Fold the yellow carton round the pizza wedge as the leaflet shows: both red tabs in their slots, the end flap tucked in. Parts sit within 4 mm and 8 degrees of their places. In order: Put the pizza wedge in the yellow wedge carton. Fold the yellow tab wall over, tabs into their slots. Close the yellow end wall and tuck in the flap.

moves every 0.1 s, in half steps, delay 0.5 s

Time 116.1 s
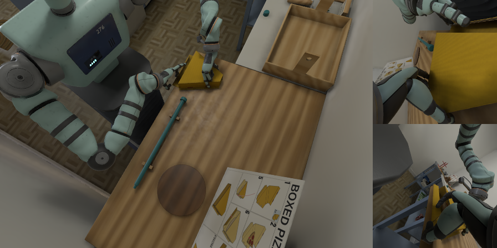C568 R479683370533594511562469572069t515515590i515565590m504629585e419657282 L522677369535592482545500589057t513509602i513417605m506464562e511618466

R515504511502474499500
R512502505498470501500
R514498501494474505500 Li503509502
R514494501491482508500 Lt504496501
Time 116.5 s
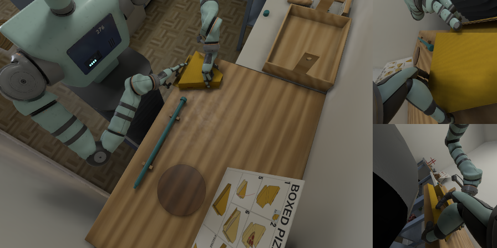C568 R480683373543589518564456563067t515515590i515561589m504629585e414664285 L522677368536592482545500589057t512510602i513417605m506464562e511618466

R513488499485494510500
R514486498481506511500e546452507
R516486497484514512500
R516486494487520509500
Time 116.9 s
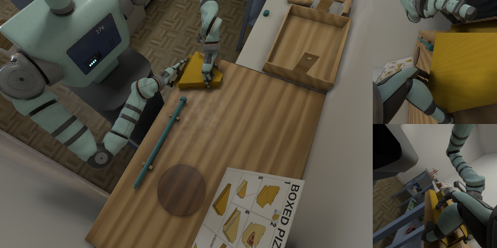C568 R482683376540587527551454572066t515515590i515560589m504629585e420656281 L522677368536592482545500589057t512510602i513417605m506464562e511618466

R516488494487518509500
R518488493488510508500 Li504509502
R518488493490496506500
R514490495494484505500
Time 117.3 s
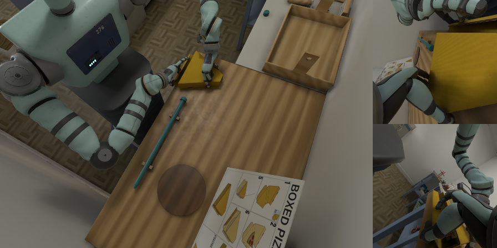C568 R484681375533593519551466579067t517515590i515559588m504629585e432643281 L522677368536592482545500589057t512510602i513417605m506464562e511618466

R512492495498474501500 Li503509502
R510492496502470499500 Lt504496501
R507496496502480499500i500502502
Ri500500501
